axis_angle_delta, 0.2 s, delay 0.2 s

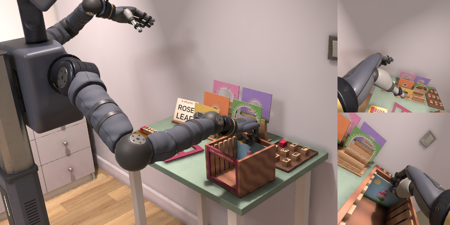R 530 -485 129, 44 -3 -90, 90 -3 44, 0, tips 16 40 124, 24 54 125, 6 54 125, -10 43 55, -22 42 51. L 506 29 480, 44 -65 -62, -87 -49 -10, 96, tips 15 12 123, 21 -106 124, 4 -106 125, -13 -107 122, -28 -104 102. Base. Camera -427 -1328 765, 55 74 -38, 78 -62 -8

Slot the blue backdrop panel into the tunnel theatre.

right position: -0.2 0.0 0.9; rotation: 0.09 -0.96 -0.25 0.1; gripper: 0.3; thumb: 0.0 -0.3 0.0; index: 0.0 0.3 0.1; middle: 0.0 0.3 0.1; ring: 0.0 0.0 0.0; little: 0.0 0.0 0.0
left position: 0.0 0.0 0.0
base: 0.0 0.0 0.0
